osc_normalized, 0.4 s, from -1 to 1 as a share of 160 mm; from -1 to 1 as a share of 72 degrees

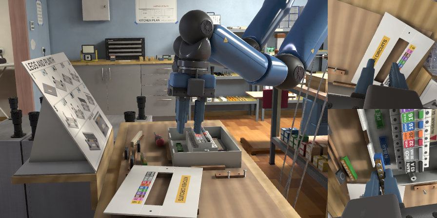R 541 174 148, 6 3 -100, -100 1 -6, 12. L 554 492 201, 8 4 -100, 99 11 8, 29. Base. Camera 645 1301 414, -4 -98 -20, -100 5 -1

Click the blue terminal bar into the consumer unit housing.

[-0.002, -0.002, -0.249, 0.000, 0.000, 0.000, 1.00, -0.001, -0.003, -0.254, 0.000, 0.000, 0.000, 0.39, 0.000, 0.000, 0.000]
